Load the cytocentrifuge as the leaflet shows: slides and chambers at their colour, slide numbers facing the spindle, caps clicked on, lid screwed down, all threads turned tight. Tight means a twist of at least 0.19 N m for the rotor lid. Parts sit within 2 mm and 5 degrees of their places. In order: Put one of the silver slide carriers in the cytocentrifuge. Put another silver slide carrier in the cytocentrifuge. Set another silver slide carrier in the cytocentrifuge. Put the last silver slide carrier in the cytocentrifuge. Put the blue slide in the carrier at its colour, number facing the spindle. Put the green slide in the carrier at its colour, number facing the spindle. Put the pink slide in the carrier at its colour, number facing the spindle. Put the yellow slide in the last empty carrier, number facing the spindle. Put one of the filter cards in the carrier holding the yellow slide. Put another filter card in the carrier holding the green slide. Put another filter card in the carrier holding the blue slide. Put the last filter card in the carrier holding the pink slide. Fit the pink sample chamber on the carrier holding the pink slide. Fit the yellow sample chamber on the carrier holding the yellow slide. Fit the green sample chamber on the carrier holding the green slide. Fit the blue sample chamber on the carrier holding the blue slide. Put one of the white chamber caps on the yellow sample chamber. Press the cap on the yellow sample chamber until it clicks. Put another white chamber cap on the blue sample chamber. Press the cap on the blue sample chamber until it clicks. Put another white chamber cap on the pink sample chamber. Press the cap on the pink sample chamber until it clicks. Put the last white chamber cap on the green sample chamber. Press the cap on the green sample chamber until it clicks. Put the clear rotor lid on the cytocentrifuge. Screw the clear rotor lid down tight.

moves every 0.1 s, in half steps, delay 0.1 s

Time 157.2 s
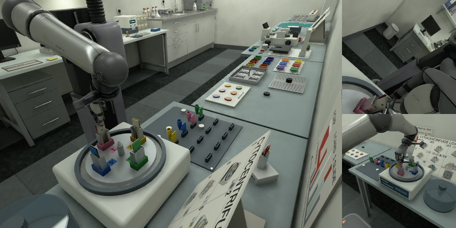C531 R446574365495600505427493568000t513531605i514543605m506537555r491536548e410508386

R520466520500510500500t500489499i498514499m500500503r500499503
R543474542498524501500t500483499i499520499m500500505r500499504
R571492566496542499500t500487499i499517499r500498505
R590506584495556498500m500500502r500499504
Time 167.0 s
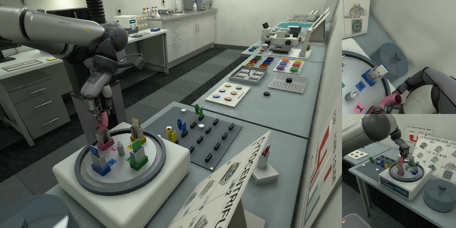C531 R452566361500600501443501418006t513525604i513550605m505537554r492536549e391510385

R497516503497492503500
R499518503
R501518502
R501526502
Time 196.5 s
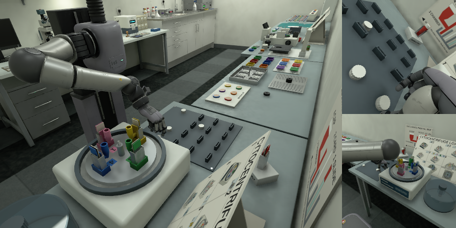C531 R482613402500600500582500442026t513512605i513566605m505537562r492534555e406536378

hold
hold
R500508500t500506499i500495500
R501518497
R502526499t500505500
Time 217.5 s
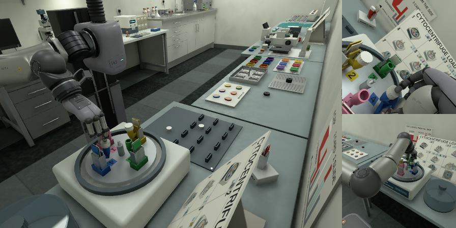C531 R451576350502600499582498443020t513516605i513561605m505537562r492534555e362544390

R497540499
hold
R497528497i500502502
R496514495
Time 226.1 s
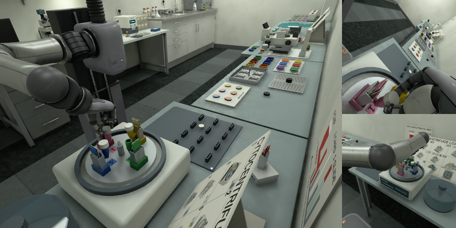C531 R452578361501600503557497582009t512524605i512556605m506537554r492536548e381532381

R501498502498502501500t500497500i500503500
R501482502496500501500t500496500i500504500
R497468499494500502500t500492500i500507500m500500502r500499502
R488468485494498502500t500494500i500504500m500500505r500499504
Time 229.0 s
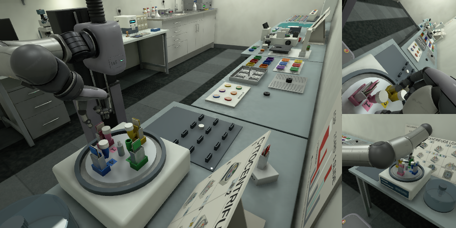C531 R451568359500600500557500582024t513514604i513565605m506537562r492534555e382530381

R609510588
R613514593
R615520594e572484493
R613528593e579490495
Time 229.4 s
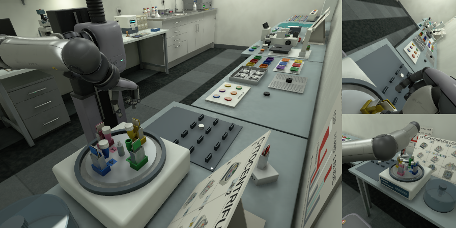C531 R469569372499600500557501582025t513513604i513566605m506537562r492534555e391526380

R612536591
R610546590
R607554589
R604564586
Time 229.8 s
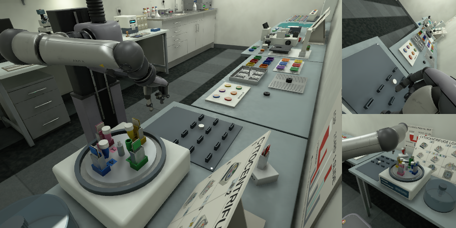C531 R488575388499600500557501582025t513513604i513566605m506537562r492534555e406524379

R603572584
R600578581
R597580579e603538531
R597582578e604546539
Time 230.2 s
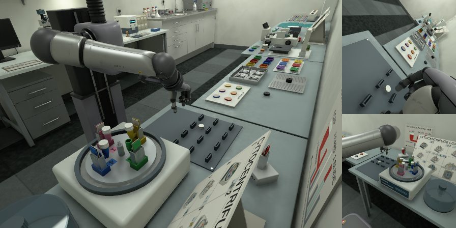C531 R506587402499600500557500582025t513513604i513566605m506537562r492534555e424526383

R591584575e599556545
R578588563
R558590549
R534580530
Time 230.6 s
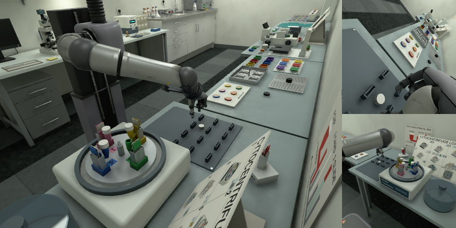C531 R522602415499600500557500582025t513513604i513566605m506537562r492534555e441535390

R516562515
R505536507
hold
hold
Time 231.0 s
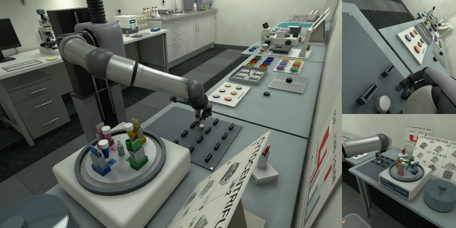C531 R527614419499600500557500582025t513513604i513566605m506537562r492534555e447542394

hold
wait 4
R498496501
hold
hold
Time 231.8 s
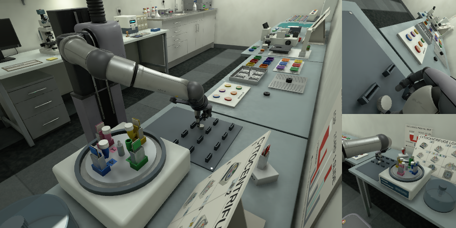C531 R527614419500600500557500582025t513513604i513566605m506537562r492534555e447542394

hold
R501510502t500504500i500496500
R501520502t500505500i500495500
R501528504
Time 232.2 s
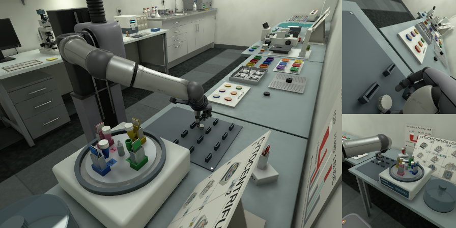C531 R526615419500600500557500582023t513515604i513564605m506537562r492534555e447543394

R501528502t500504500i500495500
R501520502t500503500i500495500
Rt500503500i500495500
R499502503499500498500t500503500i500495500
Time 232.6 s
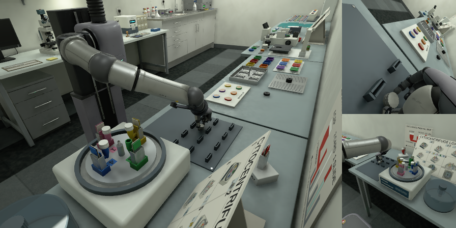C531 R527619419499600500557500582015t513519604i513558605m506537562r492534555e448546395

Rt500503500i500495500
R499498503t500503500i500495500
Rt500501500i500498499
Rt500505499i501494498m500500499r500500499
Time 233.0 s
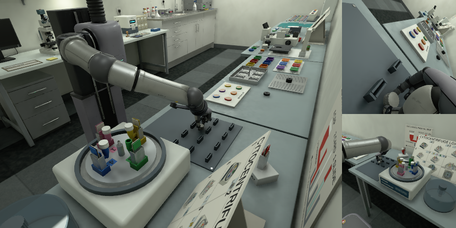C531 R527619419500600500557500582012t513521604i513555606m506537562r492534555e448546395

Rt500507499i501493498m500500497r500500497
Rt500508498
R501496502t500505499i500496499m500500497
R501480502m500500497r500500498
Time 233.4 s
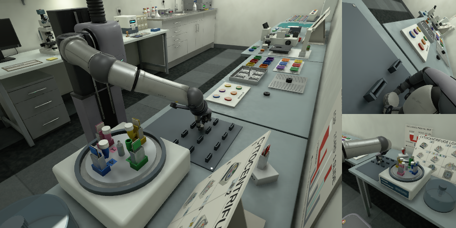C531 R527619419500600500557500582011t513522604i513554605m506537560r492534553e448546395

R497460497t500504499
R479440478r500501498
R459430453
R437428427
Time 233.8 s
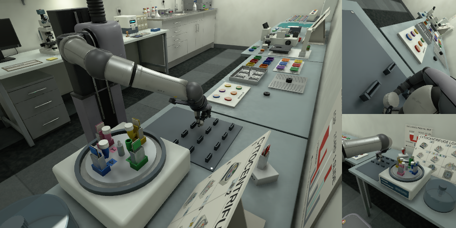C531 R526614418500600500557500582011t513521604i513554605m506537557r492534551e446542393

R422430409498500501500e413460449
R417432401e408468453
R413432398
R413434398500500500500
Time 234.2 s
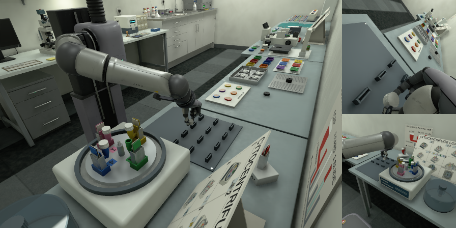C531 R512601401500600499557500582011t513521604i513554605m506537557r492535550e433535385

R413434398t501505499i501495499
R414434399t501506499i501494499m500500499
R413434398t501507499r500500499
R413434398498500501500t501508498i501493498m500500498
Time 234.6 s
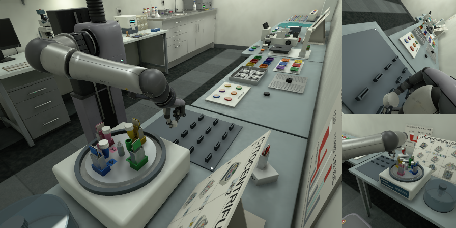C531 R497589382501600499558500582011t513522604i513554605m506537557r492535550e417530380

R413434398i501492498r500501498e442496493
R416434399e452496498
R416434399t500507499
R420442404
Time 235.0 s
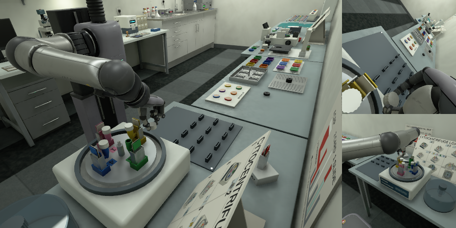C531 R482578364501600499558500582010t513522604i513554605m506537555r492536548e407529378

R429454415
R449486442500500500500
R471512468
R489520487i501494498
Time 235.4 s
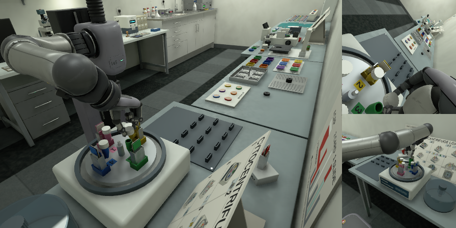C531 R471572350501600499557500582010t513522605i513553605m506537555r492536548e404528379

R497512497498500501500t500505499i500496499r500499501
Rm500500501
Rr500499502
Ri501495499m499500502
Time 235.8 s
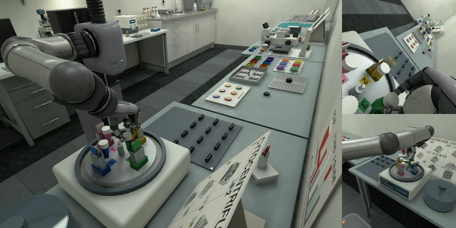C531 R470574349501600499557500582011t513522605i513554605m506537555r492535549e404529378

hold
hold
R501498504
hold
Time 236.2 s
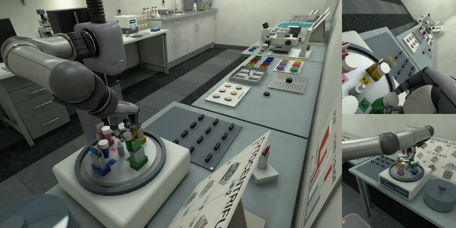C531 R470574349501600498558501582011t513522605i513554606m505537557r492535550e404529378

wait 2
R501504504
R501510504
R501514504502500499500
R501512502
R501510502
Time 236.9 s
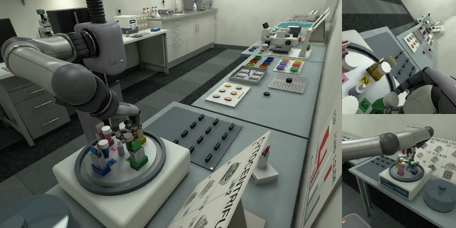C531 R470576349501600499558500582011t513522605i513554606m505537557r492535550e404529378

R499510503
hold
hold
hold
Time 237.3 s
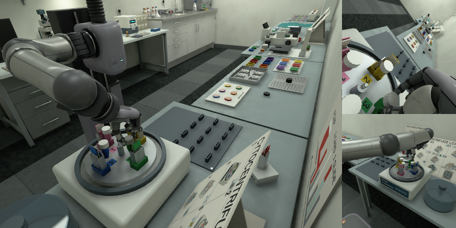C531 R470578349502600499558500582011t513522605i513554606m505537557r492535550e404530378

Rt501504499i500496499
Rt500501500i500499500
R501498502500502500500t500499500i500501500
R501496502t500498500i500502500
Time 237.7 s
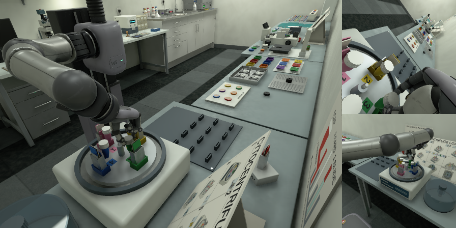C531 R470578349502600499558500582011t513522604i513554606m505537557r492535550e404530378

R501484502t500496500i500503500
R500472500501500502500t500495500i500504500
R492470490501498504500t500495500i500507500m500500502r500499502
R482476479t500498500r500499504
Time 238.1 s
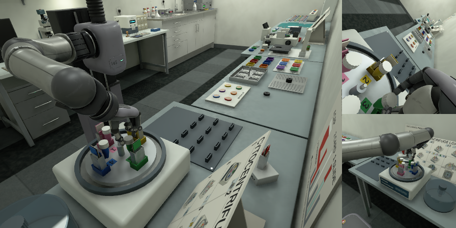C531 R470576349501600499558500581016t512518605i513557606m505537557r492535550e405529378

R478492476m500501503
R482504479m500500504r500500503
R490514489
R493518498m500500501
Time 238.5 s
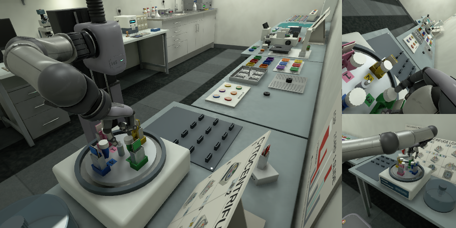C531 R467574345500600500558500582021t512516605i513563606m505537560r492534554e407529378

R495520504i500499500m500500501r500500501
R495526504
R496532501
R497536499
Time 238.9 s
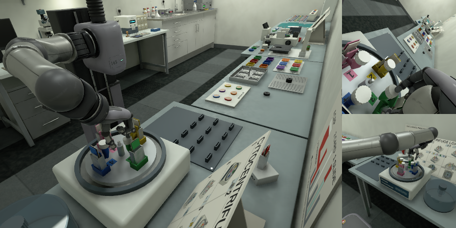C531 R466575345501600500557499582021t512516605i513563605m505537562r492534555e406530378

R497536499
R497534497
R498524494i501502501
R500512494496500508500
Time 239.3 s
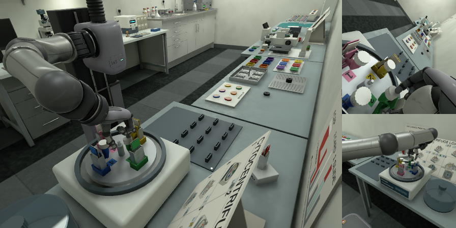C531 R467576346503600501558497582020t512516605i512561604m505537562r492534556e406530378

R500496494i501503501
R502480495
R501470497
R503464501
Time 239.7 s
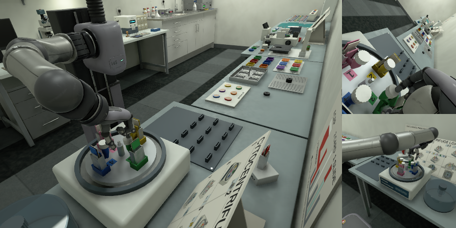C531 R466575344500600501558499582021t512516605i513564605m505537562r492534556e407530378

R501472504i500499500
hold
hold
hold
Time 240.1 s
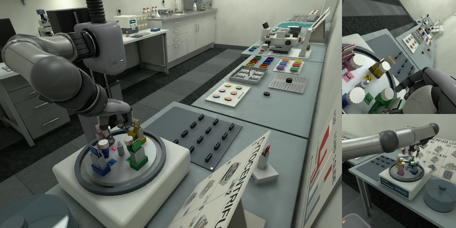C531 R467570344500600500558500582021t512516605i513564605m505537562r492534556e408528379

hold
Rt500497501i500503501m500500504
Rt500489501i501512501m499501517
Rt500480500i503519500m499519535
Rt500477498i506519499m499546538
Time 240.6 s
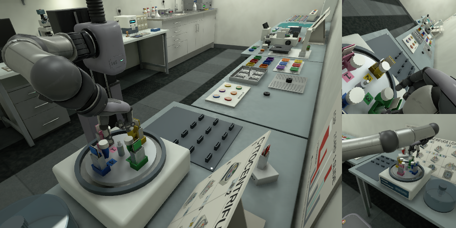C531 R467570344500600500558500582030t512510606i513570607m504536572r492534556e408527379

Ri505515498m501547526
Ri504508498m501537509
Rm501518500
hold
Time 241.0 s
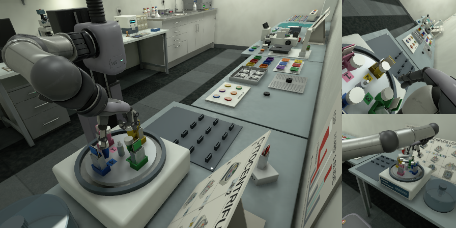C531 R467570344500600500558500582080t512491604i519587605m505585606r492534556e408527379

hold
hold
B500499500
B500492500
B500479500
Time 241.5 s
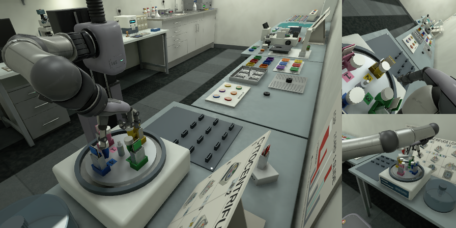C531 R467570344500600500558500582080t512490603i519585606m505590605r492534556e407527379

B500464500
B500452500
R494502496 B501444500
B501440500
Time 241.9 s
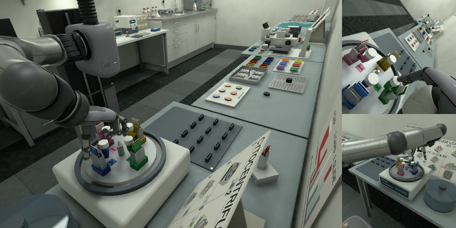C531 R459570333499600500558501582080t512490603i519585606m505590605r492534556e399528368

B501440500
B500443500
B500449500
B500459500
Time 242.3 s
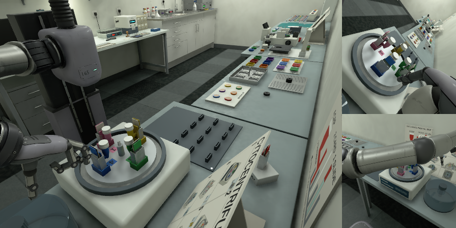C531 R443571311500600500558500582080t512490603i519585606m505590605r492534556e385528346

B500471500
B500485500
hold
hold
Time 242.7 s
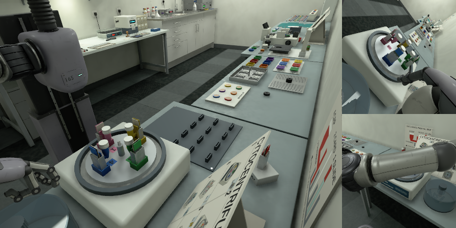C531 R435571300500600500558500582080t512490603i519585606m505590605r492534556e376527335

hold
hold
hold
hold
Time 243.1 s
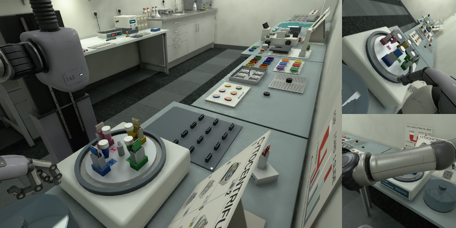C531 R436570301500600500558500582080t512490603i519585606m505590605r492534556e377527336

hold
R499498503t500502500i501501499m500498500
R489502504t500508501i501493500m500490500
R476510504t500508501i500491500m500487500
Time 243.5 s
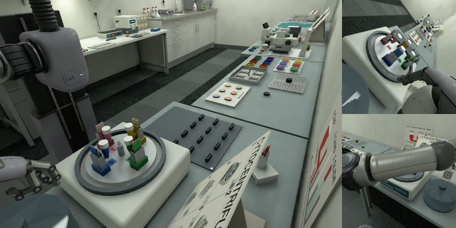C531 R436570301500600500558500582080t512490603i519585606m505590605r492534556e377528335

R454530508t500507500m500489500
R436548511t500506500i500499499
R422562514500502500500t500503500m500499500
R422564514t500508501i500498500m500496500r500500498
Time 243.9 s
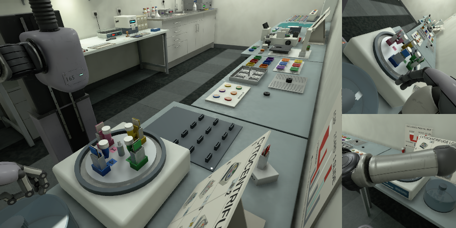C531 R429575302500600500558501582064t513500604i520576606m505577605r492534556e369529335

R438554512t500502500i500499500m500499500r499500500
R458540509502500499500
R479522506r500500501
hold
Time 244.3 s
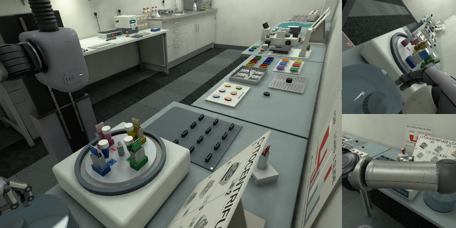C531 R418585303500600500558500581059t513504605i520576606m505575605r491534555e357533336

hold
hold
R503510501t500505500i500497500m500496500
R505524502498500501500t500506500i500496500m500495500
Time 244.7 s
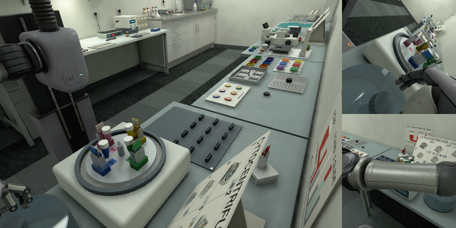C531 R417586303500600501558499581060t513503604i520576606m505575605r492534555e356534336

R507538502t500506500i500496500
R507544502t500505500i500496500m500495500
R503542503t500505500i500496500m500495500
R501534504t500505500i500496500m500495500
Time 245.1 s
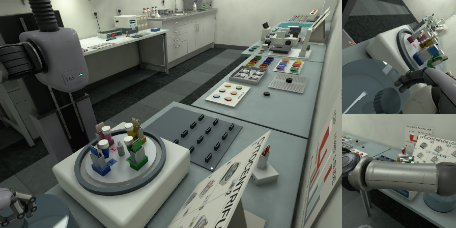C531 R418593303500600500558500581048t513510604i520571605m505570605r492534555e357535336

R501522502t500504500i500495500m500495500
R501510502t500499500i500495500m500495500
Ri500495500m500495500
Ri500495500m500501500
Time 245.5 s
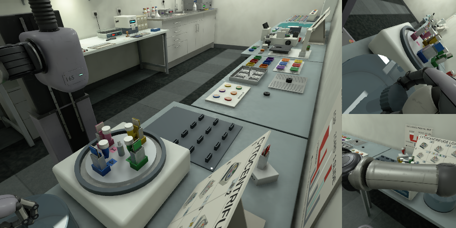C531 R418597303500600500558500581041t513511604i520565606m505564605r492534555e358536335

Ri500495500
Rt500502500i500499500m500499500
Rt501512499i500495499m500494499r500500499
R501494502t501521497i499490498m500489498r500500497
R501480502t502527494i499486497m500487496
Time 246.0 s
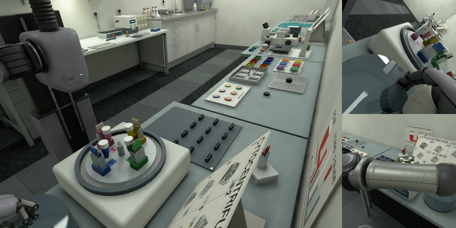C531 R418597303500600500558500581038t513512604i520563606m505563605r492534555e358536335

R501458502t501518497i499490498m500491498
R501422502t501520496i499489498m500490497r500500498
R501392504t501522495i498488497m500489496r500500498
R505364509499498498500t502525494i498487497m500488496r500500498
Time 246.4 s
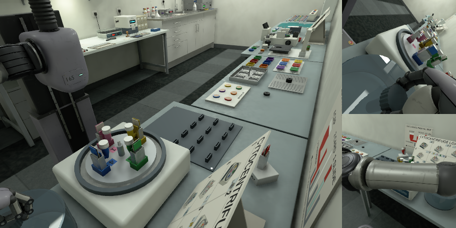C531 R418589303500600500558500581037t513513605i520562605m505563605r492534552e357534336

R510352516500494500500r500500498
R524352532500484500500r500500498e518462504
R539362549500472500500r500500498
R555378569500460500500
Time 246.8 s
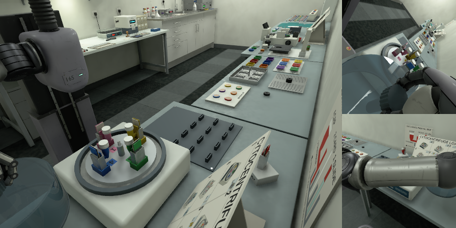C531 R420565306500600500554500584037t513513605i520562605m505563605r492534549e358528337

R569392583500452500500
R577408595501446502500r500501499
R583420604500442500500
R587440609500438500500
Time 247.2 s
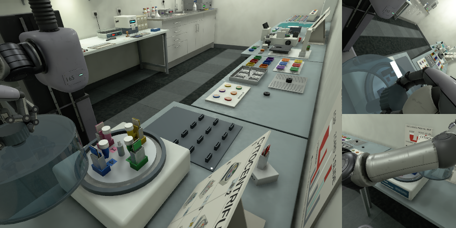C531 R432547320500600500527500596037t513513605i520562605m505563605r492534548e368520337

R591458614500436500500
R593482615500436500500r500501499e604482524
R593500613500438500500
R582510602500442500500
